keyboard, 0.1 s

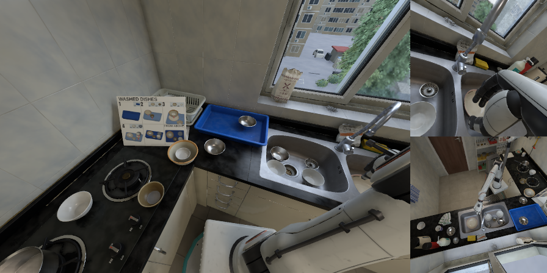R 740 555 318, 5 100 4, 84 -6 54, 33, tips 22 39 176, 33 94 178, 9 93 178, -14 57 94, -30 56 85. Base. Camera 1480, 0 71 71, 100 0 0

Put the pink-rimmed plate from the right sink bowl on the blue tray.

> d22 f9 s4 q1 x1
